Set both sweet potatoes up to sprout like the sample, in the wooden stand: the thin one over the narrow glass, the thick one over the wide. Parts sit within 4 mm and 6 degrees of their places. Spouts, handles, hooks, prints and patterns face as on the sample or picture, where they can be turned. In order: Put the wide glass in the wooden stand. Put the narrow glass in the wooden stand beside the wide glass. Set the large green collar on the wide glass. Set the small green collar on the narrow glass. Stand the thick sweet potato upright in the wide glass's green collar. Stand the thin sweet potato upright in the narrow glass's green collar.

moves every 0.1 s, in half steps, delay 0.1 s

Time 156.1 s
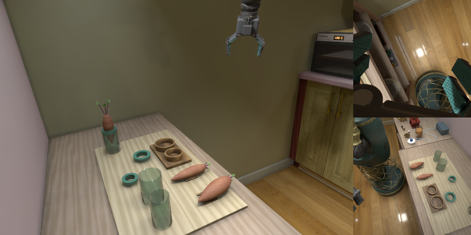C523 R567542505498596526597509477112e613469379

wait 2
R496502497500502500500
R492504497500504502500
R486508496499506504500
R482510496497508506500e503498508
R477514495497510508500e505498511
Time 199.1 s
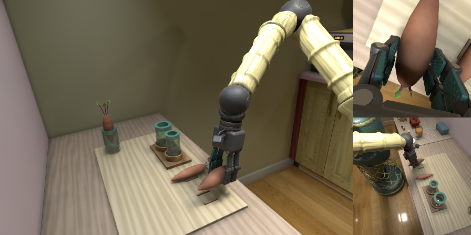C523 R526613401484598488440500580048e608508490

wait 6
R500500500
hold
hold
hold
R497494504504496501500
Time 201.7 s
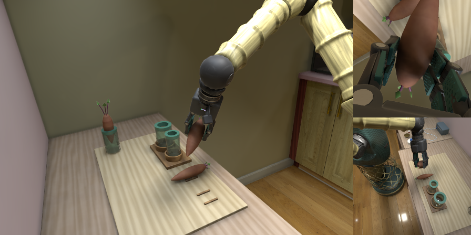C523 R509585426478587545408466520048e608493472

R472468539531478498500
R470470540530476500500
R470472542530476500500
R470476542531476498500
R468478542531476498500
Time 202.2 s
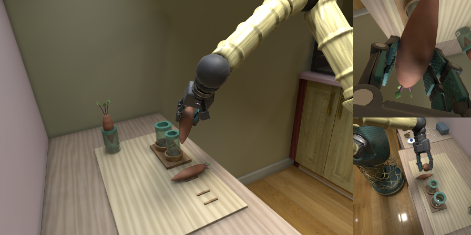C523 R500577438466571562407467487048e608490469

R468482544528476500500
R467484546528476500500
R467488546531476498500
R466490544531476498500
R466492544530476500500
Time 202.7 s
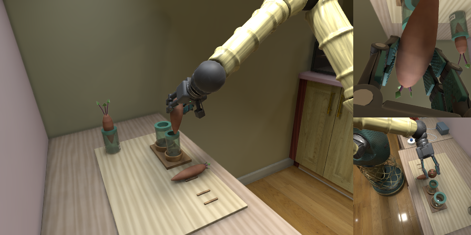C523 R491574451453554570412475460048e609490469

R467494548530476500500
R467498546528474500500
R468498544529474498500
R468498544529476498500
R468500542528478500500
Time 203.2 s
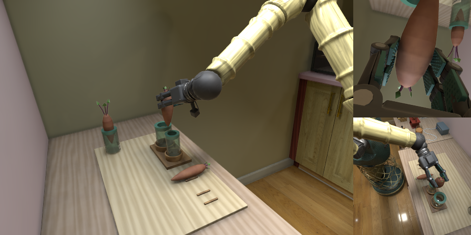C523 R483573462439538570422489438048e609492471

R470502538524480499500
R480502529518484499500
R487500518512488500500
hold
R498500500502498500500
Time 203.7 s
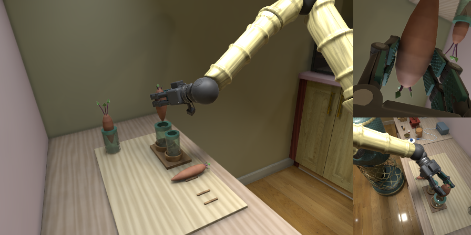C523 R478573469431528567430499428048e609493474

hold
hold
R500508498
R500520498
R500536498
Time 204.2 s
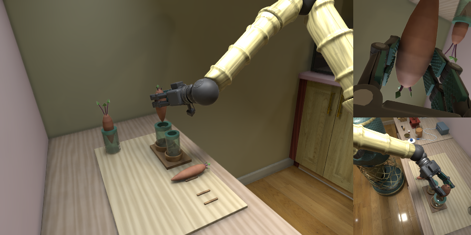C523 R478576469431527567431499428048e608494474

R500550500e470518510
R500556500e466522511
R500558500e464522509
R500548498e471520508
R500538498
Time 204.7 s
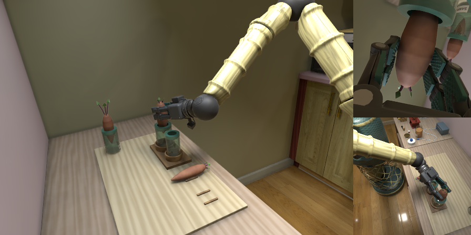C523 R478589469431527567431499428048e600499476

R502528498
R500518500500500500522
R500508500
hold
hold
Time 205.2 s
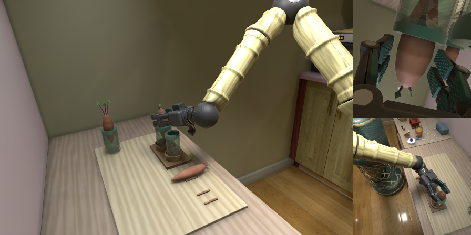C523 R478594469431527567431499428070e597501476

hold
hold
R509494491
R519486480
R533476466
R542470457498504500500
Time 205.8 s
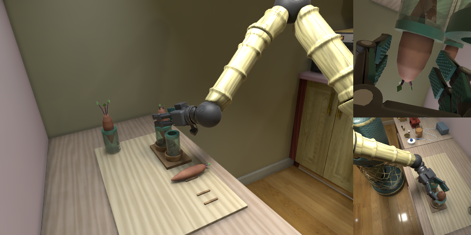C523 R482591465431527567431499428070e600498475

R540478457490510501500e518482486
R532488462481516503500e505492493
R522500471477522503500e495498493
R518504474475526503500
R516506474473526504500
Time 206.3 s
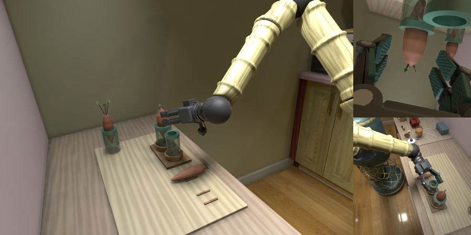C523 R490589455442539572419485443070e601496472

R515506476473526504497
R515508478473526504500
R515508476473526504500
R515506476471524504500
R515508478471524504500
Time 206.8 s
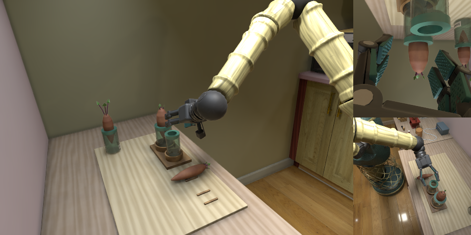C523 R494591449456554572410471467067e599497472

R515510478473526504500
R514510476473526504500
R515510476473524504500
R517510478473524504500
R515512480473526504500
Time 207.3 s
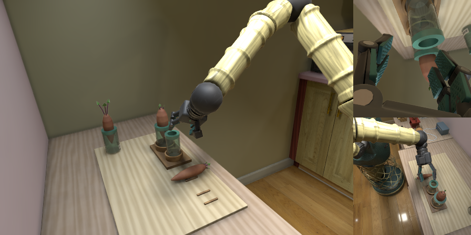C523 R499594444470570565407463497067e598499475

R513514478473526504500
R513516478473524502500
R513514478473524504497
R513514480473526504500e502522527
R513516480471526504500
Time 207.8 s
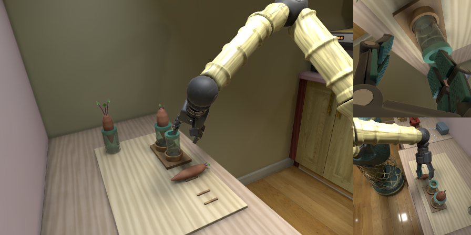C523 R502597438481583552412462528064e597503479

R513518480471524504500
R513520480473524504500
R513520480473526504500
R511520481473526504500
R510520483473524504500
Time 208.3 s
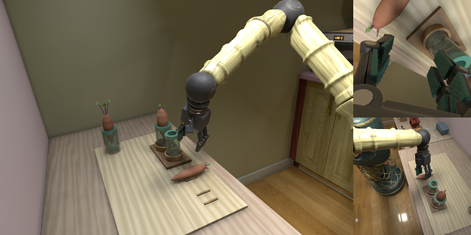C523 R505603433487594533424470557064e599509487

R510520483471524504500
R510520483471526504500
R510522483473526504500
R509522481473524504500
R508522483473524504500
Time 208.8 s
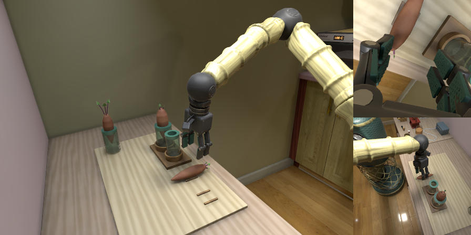C523 R508609428489599511441484579064e603517495

R510520485473524504500
R508520487475522505497
R506516489479518503500
R505510491486512502500
R503504494
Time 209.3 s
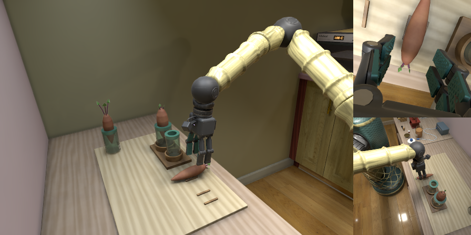C523 R510613425486599493456500590061e607524502

hold
hold
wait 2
R498512500
R496524497500500500497
R494540497
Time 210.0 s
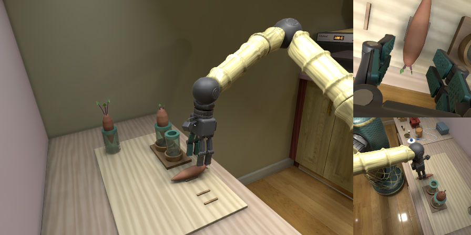C523 R510616424486599493457500590059e606525502

R492548497500502500497
R492542497
R494530497
R498516498
hold
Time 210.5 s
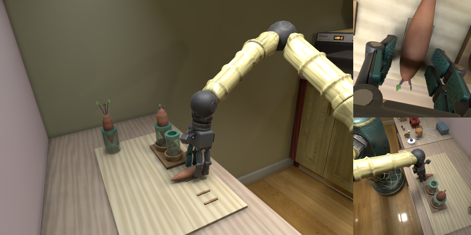C523 R508625424486599493457500590056e601527501

hold
R500498500500500500475
hold
hold
hold
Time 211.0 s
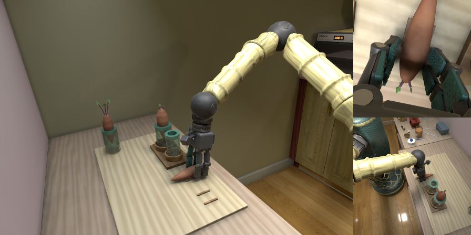C523 R508625424486599493457500590036e601527502

R500498498
R500488498
R500474498
R500456500
R500446500
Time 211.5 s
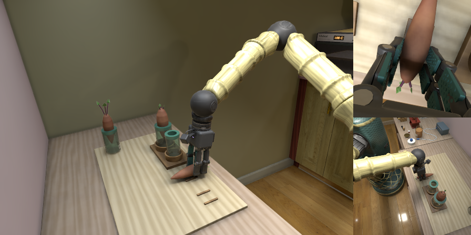C523 R508622424486599493457500590036e603526501

R500452498
R502466498
R500482498
hold
hold
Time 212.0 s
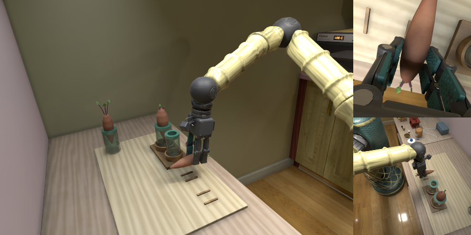C523 R508613424486599493457500590036e606524501

R500500500
R500498500502498500500
R500494500504496499500
R498488502510492497500
R497478504517486496500
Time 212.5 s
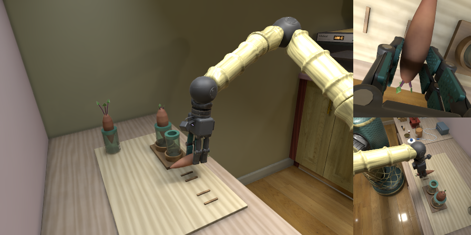C523 R508612424487599495455499590036e605522500

R497470504523482495500
R497468504527478494500
R495466503529476494500
R495464505529476494500
R497464506529476494500
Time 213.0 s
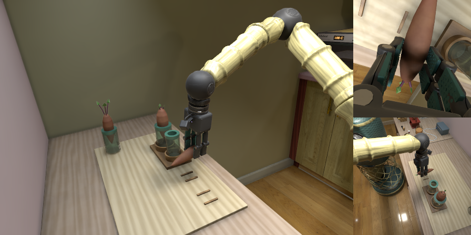C523 R507604426491598515439482577036e600512490

R497464506529476492500
R495464505529476492500
R493464505529478494500
R495464505529478494500
R495464505529476494500
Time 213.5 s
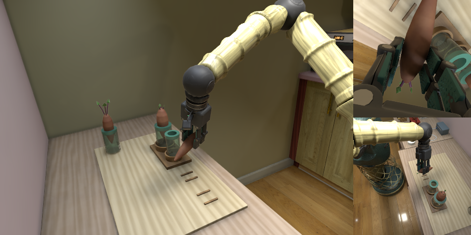C523 R506595428491592539423469555036e597503478

R495466505529476494500
R495466507529476494500
R493466509529476494500
R493466509529476492500
R491468509527478492500
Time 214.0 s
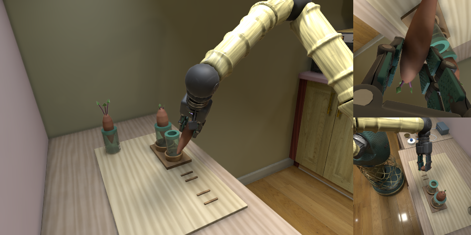C523 R504586430485579559411463527036e596495469

R490468511527478494500
R488470512529476494500
R488470514529476494500
R486472514529476494500e502488484
R486476516529476494500
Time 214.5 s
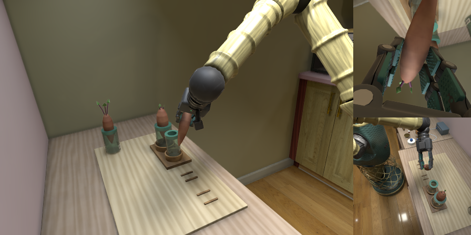C523 R501578434475563574406466497036e597491463

R483482518529476494500
R481486518529476494500
R481488518527476494500
R481492522527476494500
R479494523529476494500
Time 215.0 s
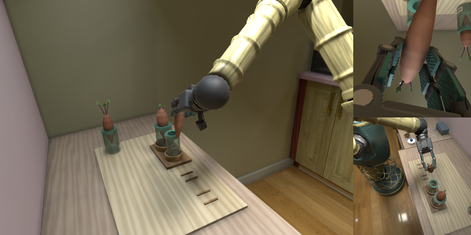C523 R496573439461544580408476468036e598488459

R479496523529476494500
R479498521529476494500
R479498521527478494500
R481500520525478493500
R484500516519484497500
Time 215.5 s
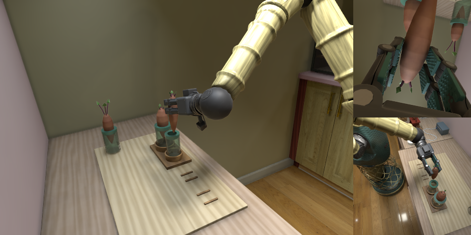C523 R490573445445526580417493445036e599487458

R490500511512490498500
R495500503506494499500
hold
hold
hold
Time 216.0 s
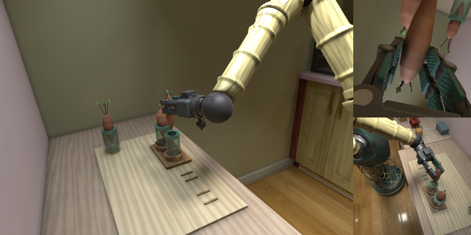C523 R488573447440520577421499439036e599487458

R500508500
R500520500
R500536500502502498500e471514502
R500548498e462518501
R498556498
